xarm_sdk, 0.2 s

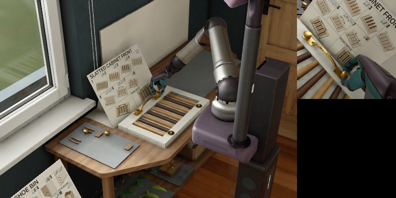R 594 -281 59, 0 0 -100, 97 25 0, 19, tips 15 28 124, 24 62 125, 6 62 125, -10 40 64, -21 39 57. Base. Camera -540 1453 1382, 47 -69 -55, -83 -56 -1
arm.set_servo_cartesian([594.0, -280.7, 59.3, -179.8, 0.1, 104.7])
arm.set_gripper_position(165)
arm.move_thumb(14.9, 28.4, 123.8)
arm.move_index(23.6, 61.7, 124.8)
arm.move_middle(6.2, 62.2, 125.2)
arm.move_ring(-9.9, 39.8, 63.7)
arm.move_little(-21.0, 38.9, 57.3)
base.move(0.0, 0.0, 0.0)

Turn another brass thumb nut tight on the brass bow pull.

arm.set_servo_cartesian([594.3, -280.6, 59.3, -179.7, 0.0, 96.2])
arm.set_gripper_position(35)
arm.move_thumb(15.7, 35.9, 121.9)
arm.move_index(23.2, 58.6, 123.8)
arm.move_middle(6.0, 57.7, 123.3)
arm.move_ring(-9.9, 39.8, 60.7)
arm.move_little(-20.0, 39.9, 54.3)
base.move(0.0, -0.1, 0.0)
